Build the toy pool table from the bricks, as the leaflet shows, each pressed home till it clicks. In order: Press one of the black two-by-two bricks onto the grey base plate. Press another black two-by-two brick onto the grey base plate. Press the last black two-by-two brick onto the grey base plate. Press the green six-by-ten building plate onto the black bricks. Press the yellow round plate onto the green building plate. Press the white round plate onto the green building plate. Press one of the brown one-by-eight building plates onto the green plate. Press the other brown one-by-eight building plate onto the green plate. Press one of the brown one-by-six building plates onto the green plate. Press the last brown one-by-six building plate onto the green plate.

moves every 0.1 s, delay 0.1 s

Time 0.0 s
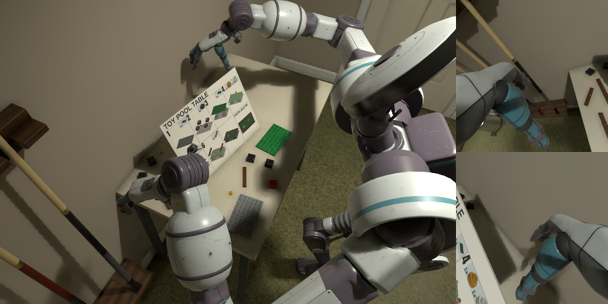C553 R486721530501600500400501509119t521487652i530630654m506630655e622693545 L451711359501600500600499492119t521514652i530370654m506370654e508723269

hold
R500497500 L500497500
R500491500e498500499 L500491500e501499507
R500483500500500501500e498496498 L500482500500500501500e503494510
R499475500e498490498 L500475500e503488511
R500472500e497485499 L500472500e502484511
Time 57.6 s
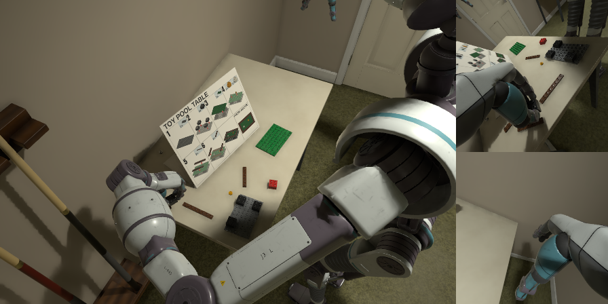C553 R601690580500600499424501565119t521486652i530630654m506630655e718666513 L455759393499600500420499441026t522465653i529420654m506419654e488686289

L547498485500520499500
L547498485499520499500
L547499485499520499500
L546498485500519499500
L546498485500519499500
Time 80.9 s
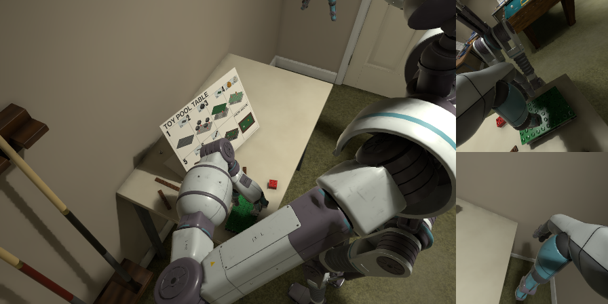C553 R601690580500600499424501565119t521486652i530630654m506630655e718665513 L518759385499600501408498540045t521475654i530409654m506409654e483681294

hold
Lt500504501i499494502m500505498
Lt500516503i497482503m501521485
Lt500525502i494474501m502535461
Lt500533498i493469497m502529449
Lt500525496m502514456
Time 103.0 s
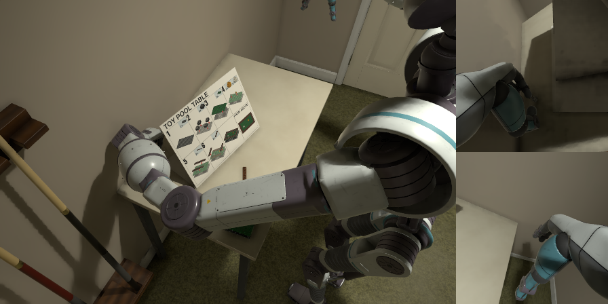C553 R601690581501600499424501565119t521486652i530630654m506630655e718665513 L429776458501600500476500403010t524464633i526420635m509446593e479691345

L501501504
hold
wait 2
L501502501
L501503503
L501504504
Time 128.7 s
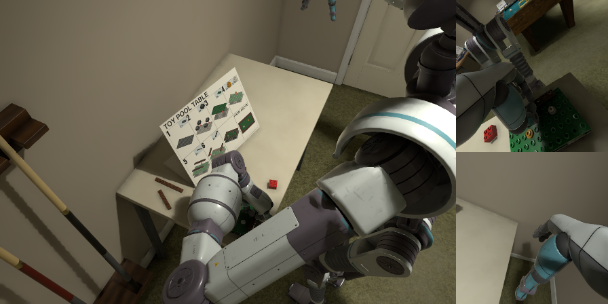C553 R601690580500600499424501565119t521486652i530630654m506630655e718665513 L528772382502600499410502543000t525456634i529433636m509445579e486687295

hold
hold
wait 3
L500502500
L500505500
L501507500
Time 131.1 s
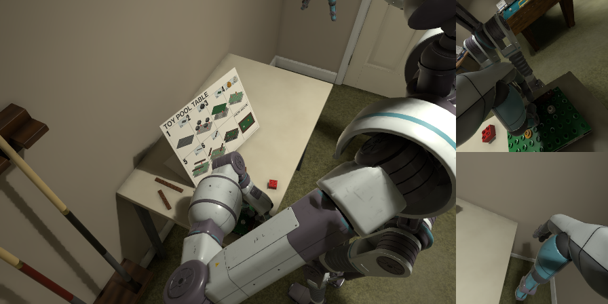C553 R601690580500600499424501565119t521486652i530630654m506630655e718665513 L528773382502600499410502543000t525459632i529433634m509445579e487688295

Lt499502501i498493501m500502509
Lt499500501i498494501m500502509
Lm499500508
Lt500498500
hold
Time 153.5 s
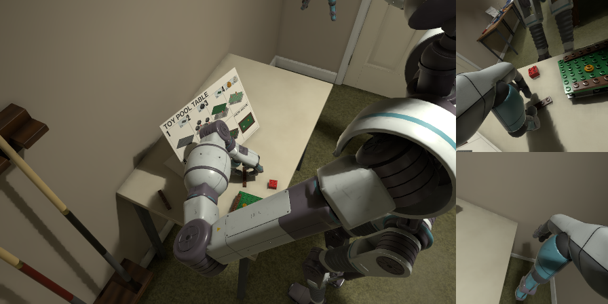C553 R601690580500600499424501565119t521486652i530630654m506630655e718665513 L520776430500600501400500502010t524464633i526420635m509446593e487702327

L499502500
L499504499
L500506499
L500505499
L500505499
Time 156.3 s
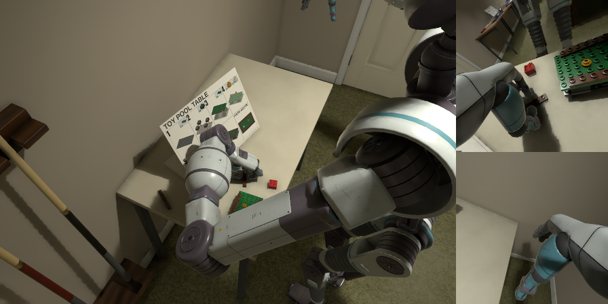C553 R601690580500600499424501565119t521486652i530630654m506630655e718665513 L520781429500600500400500503011t524464633i526419636m509446593e489704327

Lt500495501i501506500
Lt500496500
Li500505500
Lt500498500i501505500
Li501505500
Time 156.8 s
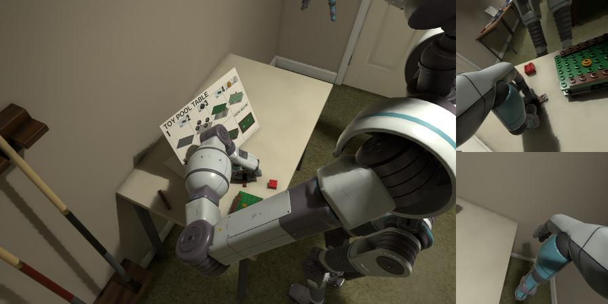C553 R601690580500600499424501565119t521486652i530630654m506630655e718665513 L520781429500600500400500503003t524459633i527426635m509446593e489704327

Lt500497500i501505500
Lt500496500i500505500
Lt500496500i500505500
Lt500500499i500501500
Lt501497498i501503498m500500499
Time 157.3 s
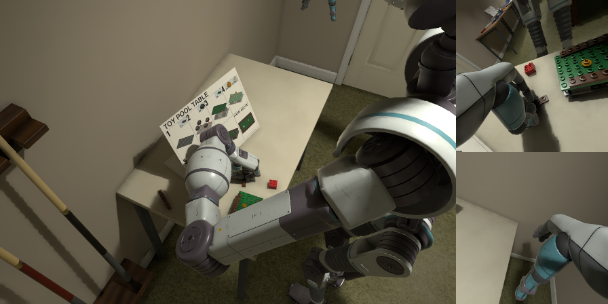C553 R601690580500600499424501565119t521486652i530630654m506630655e718665513 L520781429500600500400500502000t524457634i527432636m509446593e489704327

Lt501494496i501506496m500501496
Lt501492496i501507495
Lt501491497i502508496m500500496
Li502508496m500500496
Lm500500496
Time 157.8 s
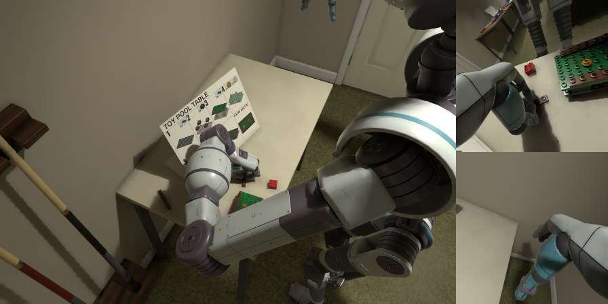C553 R601690580500600499424501565119t521486652i530630654m506630655e718665513 L520781429500600500400500502000t525456633i528433635m509446588e489704327

Lm500500496
Lt500492496m500500496
hold
L500499500m500500496
L500495500
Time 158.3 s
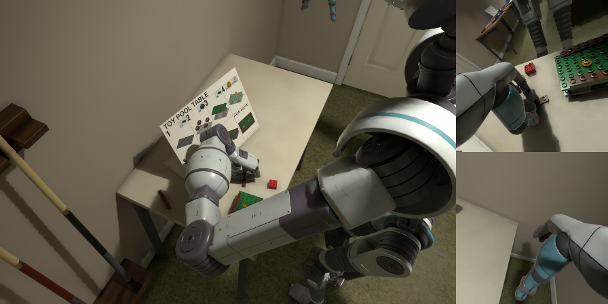C553 R601690580500600499424501565119t521486652i530630654m506630655e718665513 L520781429500600500400500502000t525456633i529433636m509446582e489704327

L500491500
L500489500t501492496m500498498
L500488500500498500500
L499485500500494500500
L499482499500489500500
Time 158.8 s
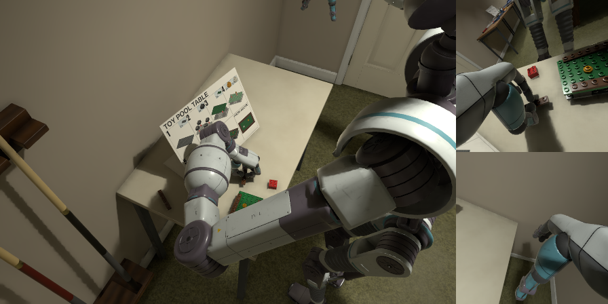C553 R601690580500600499424501565119t521486652i530630654m506630655e718665513 L520776429500600500400500500000t524456633i529433636m509444579e488703326

L500482497500485499500
L501484494501483499500
L502486490501482500500
L503488488501481500500
L503491485500481499500
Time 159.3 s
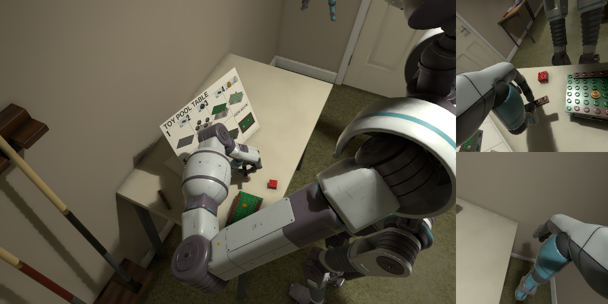C553 R601690580500600499424501565119t521486652i530630654m506630655e718665513 L521767426499600500404499472000t524456633i529433636m509444579e487700315

L503494483500481499500
L503496483501481499500e504488465
L503498483501482500500
L503500482501482500500
L504500482501481500500
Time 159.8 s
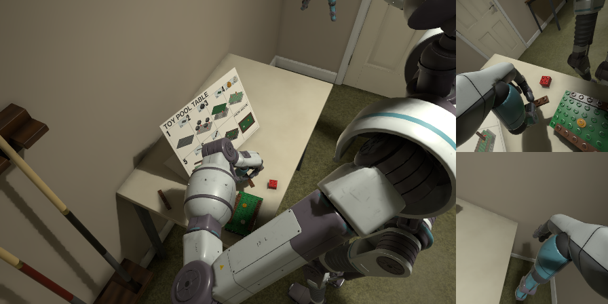C553 R601690580500600499424501565119t521486652i530630654m506630655e718666513 L522765418500600500419500441000t524456633i529433636m509444579e490695298

L504501482500481500500
L504501482500482500500
L504501482501482499500
L504502483501482500500
L504504483501481500500
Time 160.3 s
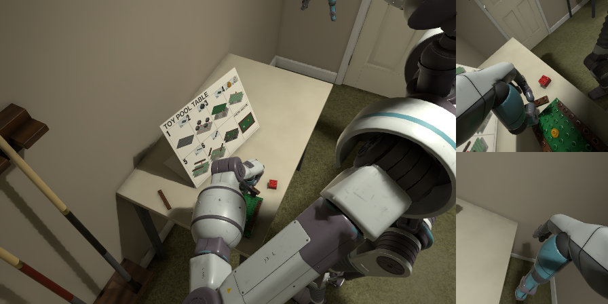C553 R601690581500600499424501565119t521486652i530630654m506630655e718665513 L525765408500600500444500417000t524456633i529433636m509444579e495689281

L503508486501481500500
L502512492501482500500
L501512497500486500500
hold
L500502500
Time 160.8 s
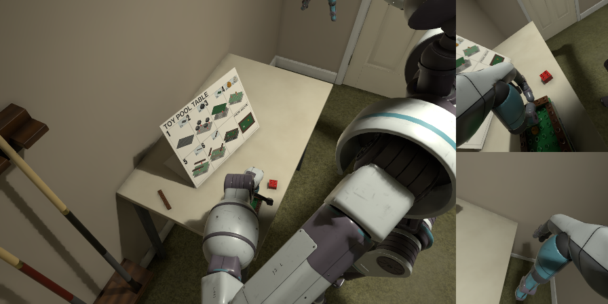C553 R601690580500600499424501565119t521486652i530630654m506630655e718666513 L526770404501600500470500405000t524456633i529433636m509444579e501687272

hold
hold
hold
L500500500500499500500
L500502500500497500500
L500503501500494501500
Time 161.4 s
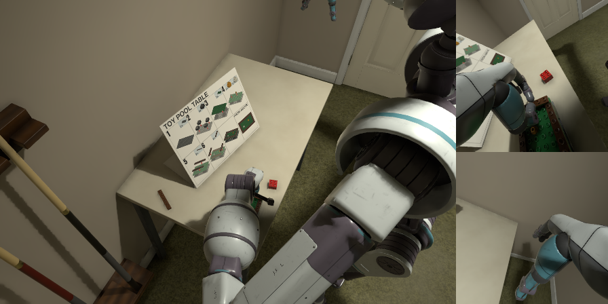C553 R601690580500600499424501565119t521486652i530630654m506630655e718665513 L526770404500600500471500404000t524456633i529433636m509444579e501687271

L500504501
L501504500
L500504500
L500503500
L500503500
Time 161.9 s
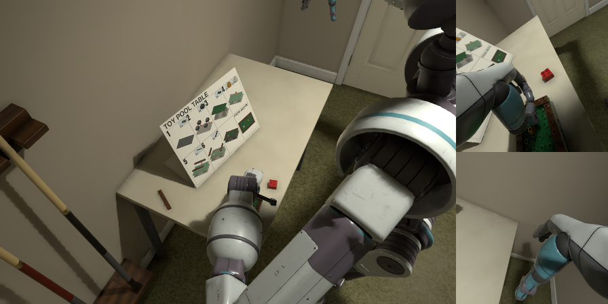C553 R601690580500600499424501565119t521486652i530630654m506630655e718665513 L526772404499600500476500403000t524456633i529433636m509444579e503689271

L500503500
L500500500
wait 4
Lt502492496
hold
L500502500
L500505500
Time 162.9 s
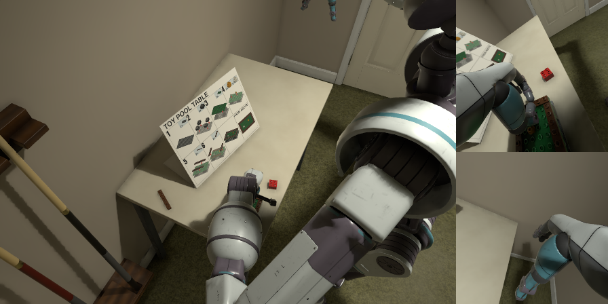C553 R601690580500600499424501565119t521486652i530630654m506630655e718665513 L526772404499600500476500403000t524456633i529433636m509444579e503690271

L500507500
L500509499
L500510499
L500510499
L500510499
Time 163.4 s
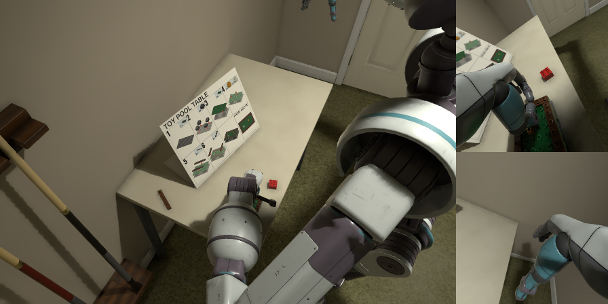C553 R601690580500600499424501565119t521486652i530630654m506630655e718665513 L526773404499600500476500403000t525457632i529433635m509444579e503690271

L500510499
L501511499499500500500
hold
L500511498
hold
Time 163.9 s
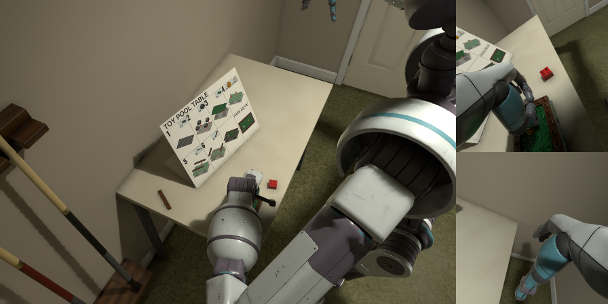C553 R601690580500600499424501565119t521486652i530630654m506630655e718665513 L526774404500600500476500403000t525457632i529433634m509444579e503691271

hold
L500500499500500500500
Lt500493498i500505498
L500501500500500501500t500498499i500502499
Lt500501499i500500499
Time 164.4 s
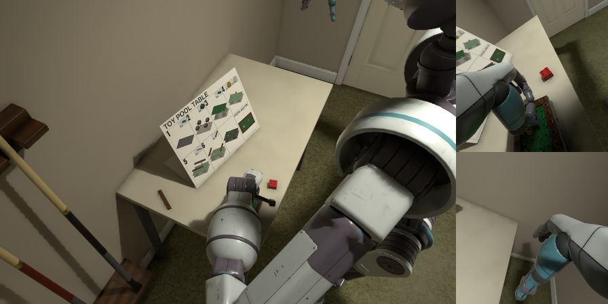C553 R601690581500600499424501565119t521486652i530630654m506630655e718666513 L526773404501600500476500403000t524457633i528433635m509444579e503690271

Lt500502499i500499499
hold
Lt500502500i500498500
Lt500503500i500497500
Lt500502500i500497500
Lt501500500i500497500m500500501
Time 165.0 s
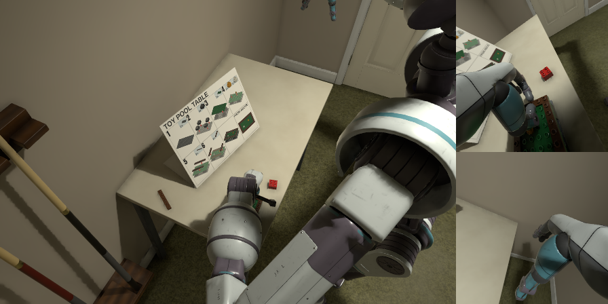C553 R601690580500600499424501565119t521486652i530630654m506630655e718665513 L526774404500600500476500403002t524460632i528431634m509444579e503690271

Lt500499501i499495501m500501506
Lm500500507
Lm500500507
Li499499501m500500507
Lm500501505
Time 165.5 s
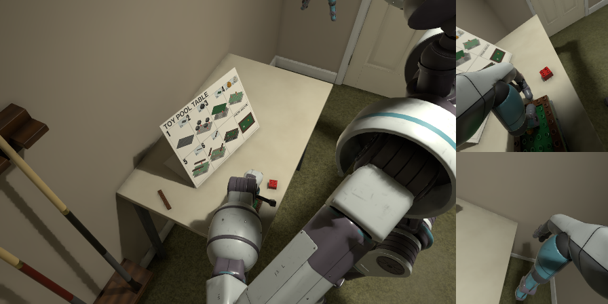C553 R601690580500600499424501565119t521486652i530630654m506630655e718665513 L526774404500600500476500403004t524460633i527425635m509444586e503690271

hold
L500498500t500501501i500498500
L497488500t499504501i499495500m500500502
L491478500500501500500
L474478500500507500500t500503500m500500502
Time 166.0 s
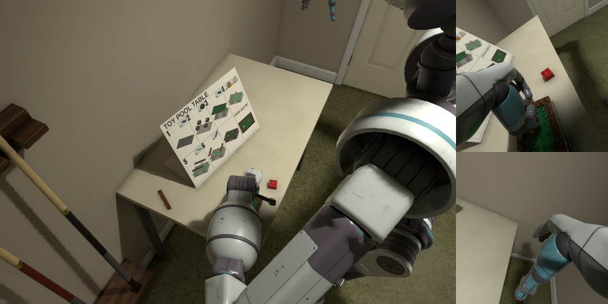C553 R601690580500600499424501565119t521486652i530630654m506630655e718665513 L525770404500600500476500403007t524461634i526422635m509445591e503689271

L455486500500512500500
L443493501500514500500
L441497501499515499500
L442500501499515499500
L443500502500515500500
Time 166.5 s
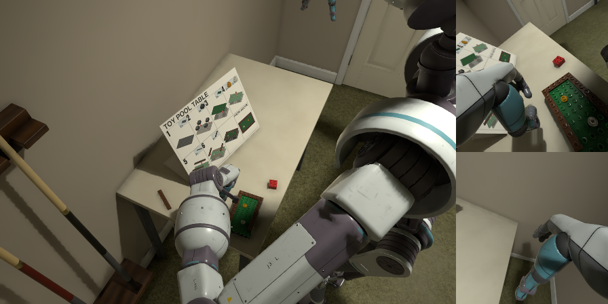C553 R601690580501600499424501565119t521486652i530630654m506630655e718665513 L501765404500600500455500411010t524463633i526420635m509445592e494679274

L443501501500514500500
L442500501499514500500
L443501501499515500500
L443501501499515501500
L443503501499515501500
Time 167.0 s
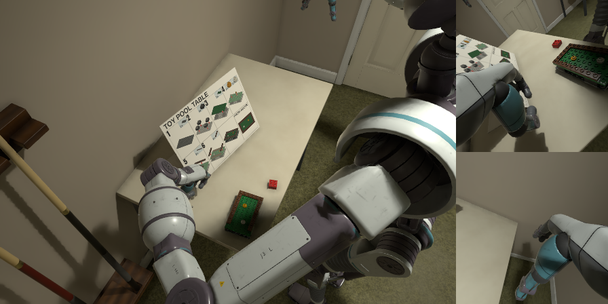C553 R601690580501600499424501565119t521486652i530630654m506630655e718665513 L471765404501600501433501426010t524463633i526420635m509445592e489683285

L443505501499515501500
L445511501498515501500
L450517501498513501500
L468525501498509501500
L487530500498505502500
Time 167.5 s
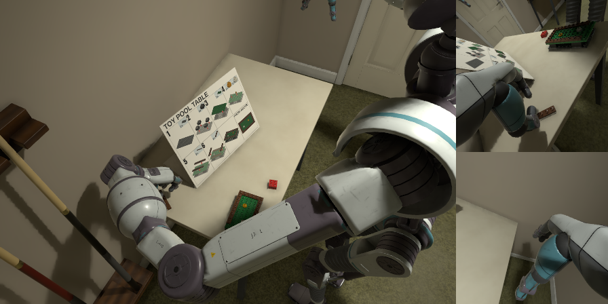C553 R601690581501600499424501565119t521486652i530630654m506630655e718665513 L443769404502600502416502445010t524463633i526420635m509445592e483688306

L498522499
hold
hold
hold
hold
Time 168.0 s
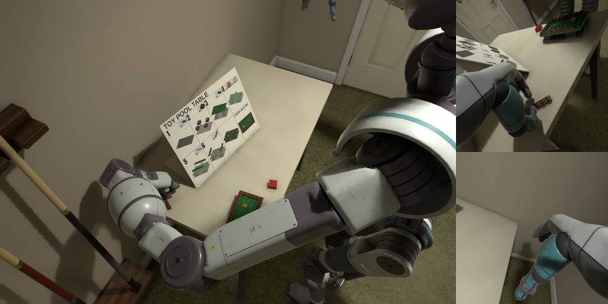C553 R601690580500600499424501565119t521486652i530630654m506630655e718665513 L441776404500600500415500448010t524463633i526420635m509445592e483691312

hold
L501502500
L501503500
L502505500
L502505499
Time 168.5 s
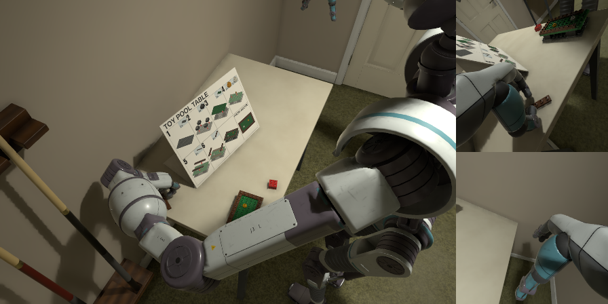C553 R601690580500600499424501565119t521486652i530630654m506630655e718665513 L442777404500600500415500448010t524463633i526420635m509445592e483692312

L502506499
L501505500
L501505500
L501504500
L500504500
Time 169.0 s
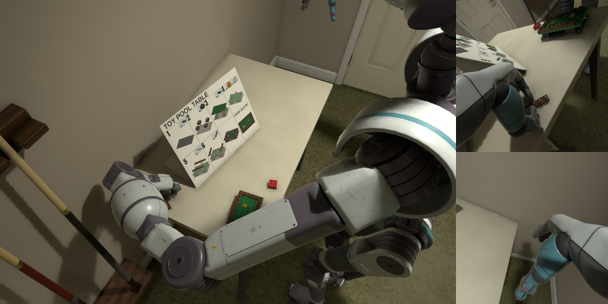C553 R601690580500600499424501565119t521486652i530630654m506630655e718665513 L443780404500600500415500448010t524463633i526420635m509445592e483693313

L500505500e499499502
L500505500
L500504500
L500504500
L500505499
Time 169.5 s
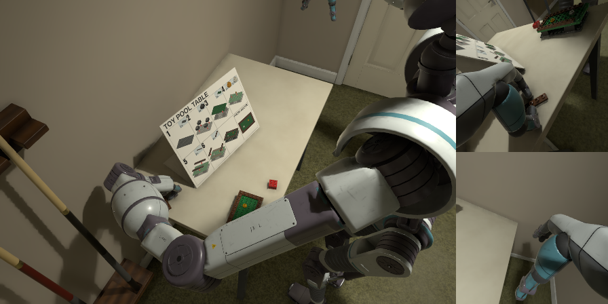C553 R601690580500600499424501565119t521486652i530630654m506630655e718665513 L443782404500600500415500448010t524463633i526420635m509445592e483693313

L499505499
L500500500
Li500499501
L499500500
hold
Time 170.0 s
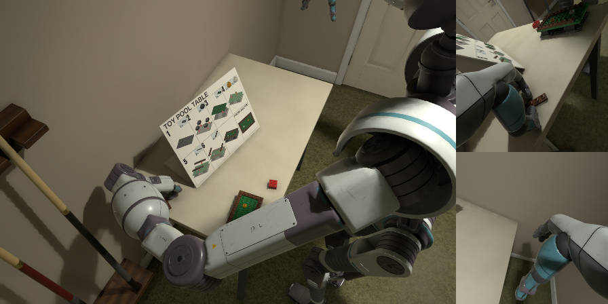C553 R601690580500600499424501565119t521486652i530630654m506630655e718665513 L443782404500600500415500448011t524464633i526420635m509445592e484693314

hold
L500500500
L500499499
L499495499
L499494499t500497500i500503500
L499496500t500495500i500505500
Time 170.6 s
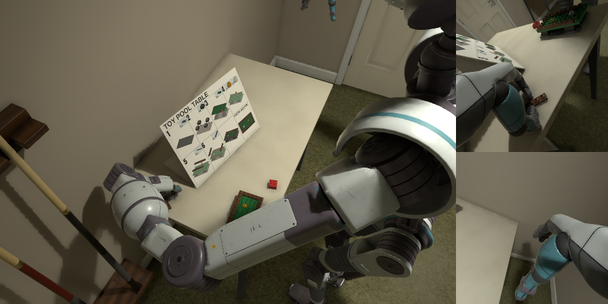C553 R601690580500600499424501565119t521486652i530630654m506630655e718665513 L442781404500600500415500448011t524464633i526419635m509445592e483693313

L500499500500500499500
Li501505500
Lt500498500i501505500
Lt500498500i501505500
Lt500497500i500505500
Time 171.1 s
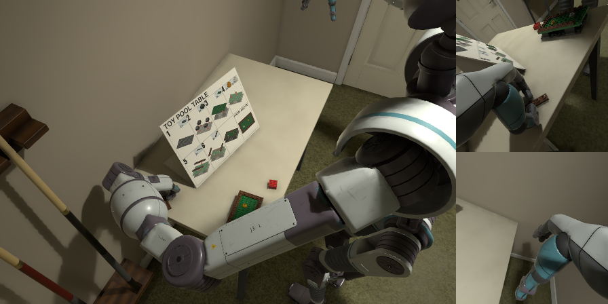C553 R601690581500600499424501565119t521486652i530630654m506630655e718665513 L442780404500600500415500448002t524458634i527427635m509445592e483693313

Lt500496500i500505500
Lt500496500i500505500
Lt500496500i501504500
Lt500499499i500501499
Lt501496497i501504497m500500498
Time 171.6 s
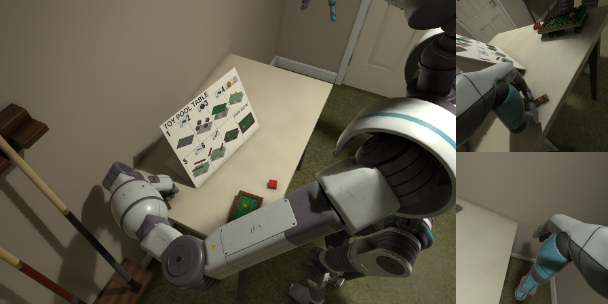C553 R601690580500600499424501565119t521486652i530630654m506630655e718665513 L442780404500600500415500448000t524455634i527432636m509445592e483693313

Lt501493495i501507495m500501496
Lt501492495i502508495
Lt501491496i502509496m500500496
Lm500500496
Lm500500496
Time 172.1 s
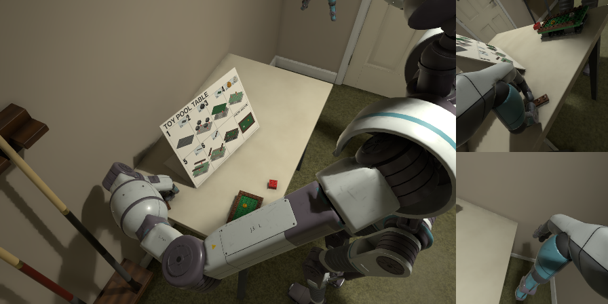C553 R601690580500600499424501565119t521486652i530630654m506630655e718665513 L442780404500600500415500448000t524455633i528432636m509446588e483693313

Lm500500496
hold
L500499500i501508495m500500496
L500496500
L500492500m500499497
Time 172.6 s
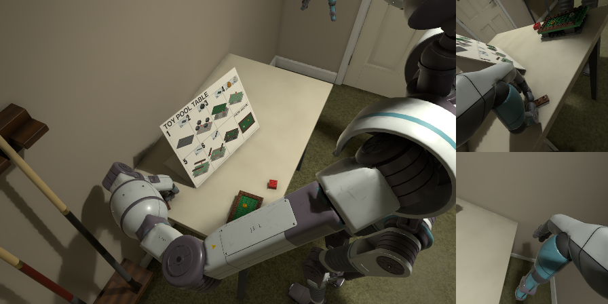C553 R601690580500600499424501565119t521486652i530630654m506630655e718665513 L442780404500600500415500448000t524455634i528432636m509446582e483693313

L500490500
L500487500500499500500
L501481500500498500500
L507474497500495500500
L521472489500492500500
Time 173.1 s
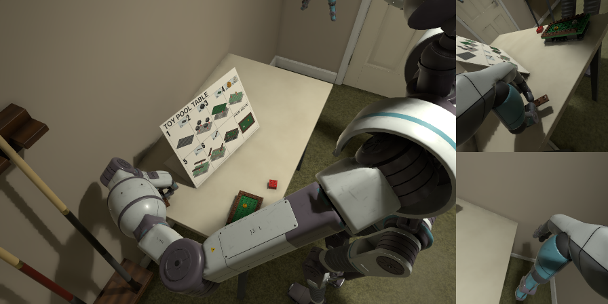C553 R601690581500600499424501565119t521486652i530630654m506630655e718665513 L443772404500600500416500446000t524455634i528432636m509445580e483690310

L535475482501489500500e508481448
L545483477501488500500e512478443
L548490475501487499500e515478445
L550496475501488498500e516477449
L549498476501488499500
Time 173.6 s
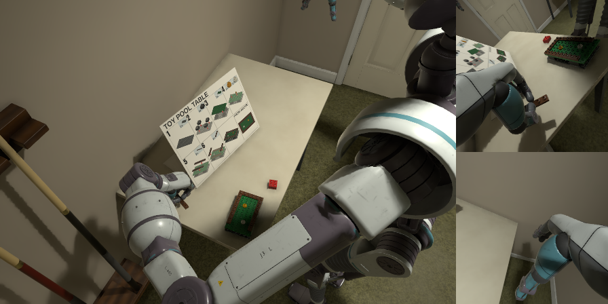C553 R601690580500600499424501565119t521486652i530630654m506630655e718665513 L463763394499600499429499430000t524455634i528432636m509445580e487681286

L549499476501488499500
L550500476501487499500
L551501475501488499500
L550501475501488499500
L549501475501488499500
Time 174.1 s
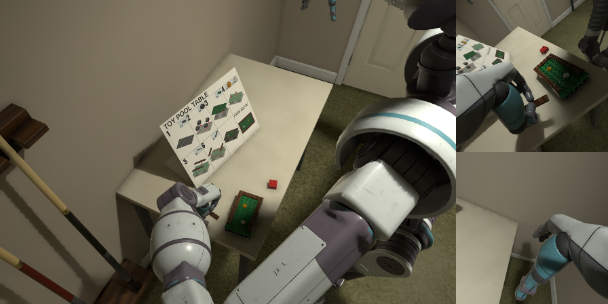C553 R601690580500600499424501565119t521486652i530630654m506630655e718666513 L489763382499600499446499416000t524455634i528432636m509445580e495666265

L549503476501488499500
L549507476501488499500
L540512481501489499500
L523518489501492499500
L509517496500495500500
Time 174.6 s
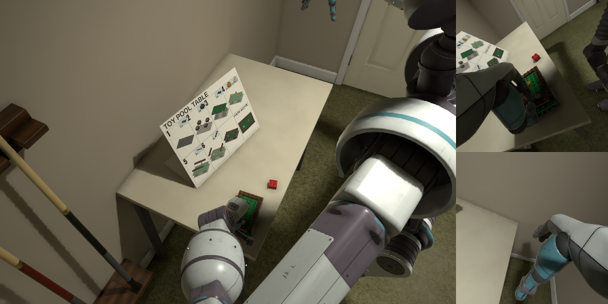C553 R601690580500600499424501565119t521486652i530630654m506630655e718665513 L512766371500600500465500406000t524455634i528432636m509445580e500650254

L502511499500498500500
hold
hold
hold
hold
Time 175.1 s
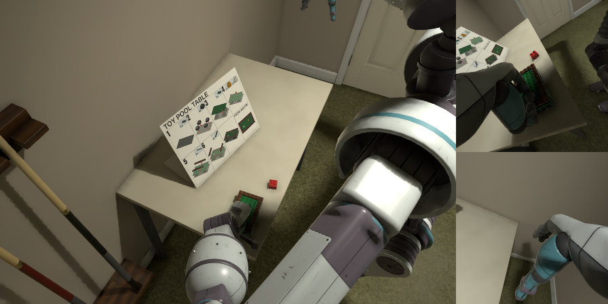C553 R601690580500600499424501565119t521486652i530630654m506630655e718665513 L513770370500600500468500405000t524455634i528432636m509445580e501652254

L499500500501499499500
L499501500502499499500
L500502500
L501503500
L501504500
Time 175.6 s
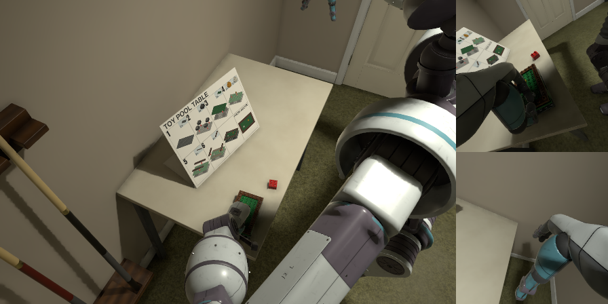C553 R601690580500600499424501565119t521486652i530630654m506630655e718665513 L513771370501600502469502405000t524455634i528432636m509445580e501652254

L500504500
L500503500
L500500500
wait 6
L500502500
L500505500
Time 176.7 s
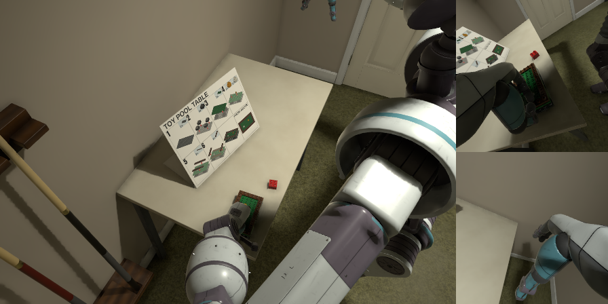C553 R601690580500600499424501565119t521486652i530630654m506630655e718665513 L513772370501600502469502405000t524455634i528432636m509445580e501653254

L500507500
L500509500
L500509499
L500509499
L500509499
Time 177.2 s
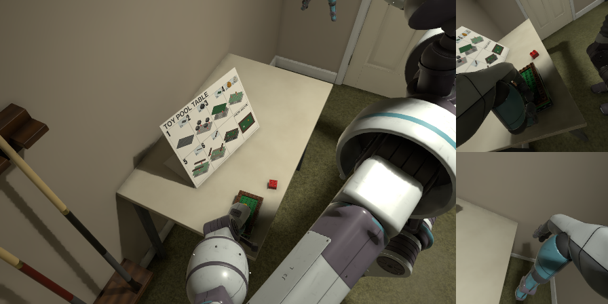C553 R601690580500600499424501565119t521486652i530630654m506630655e718665513 L513773371500600502469502405000t524456633i528432635m509445580e501654254

L500510499
L500511499
hold
hold
L500511499
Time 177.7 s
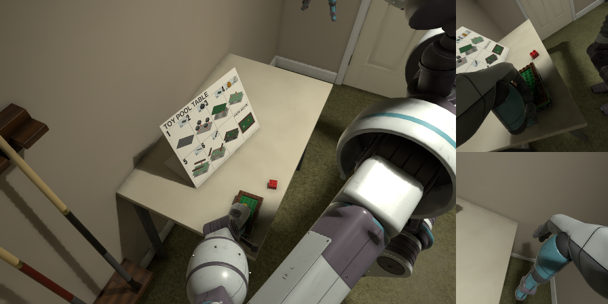C553 R601690580500600499424501565119t521486652i530630654m506630655e718665513 L513773371501600502469503405000t524456633i528433635m509445580e501655254

L500512499498500501500
L500513500497500501500
L500513499498500502500
L500513499500500502500
L500513498501500501500
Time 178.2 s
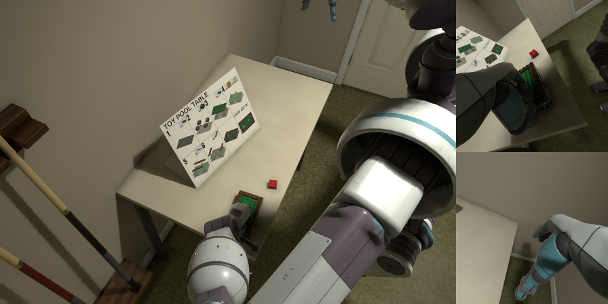C553 R601690580500600499424501565119t521486652i530630654m506630655e718665513 L513773371499600502468502405000t524457633i528433634m509445580e501655254

L500513498501500500500
L499513498500500499500
L499514499499500498500
L499513499498500498500
L499513499497500499500
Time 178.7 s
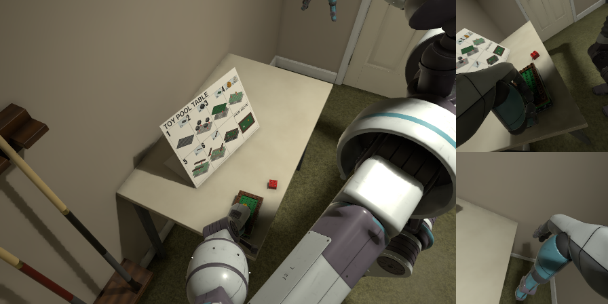C553 R601690580500600499424501565119t521486652i530630654m506630655e718665513 L513773371501600505469505405000t524457632i528433634m509445580e501654254

L499514499496500500500
L500514499
L500514499498500501500
L500514499499500502500
hold
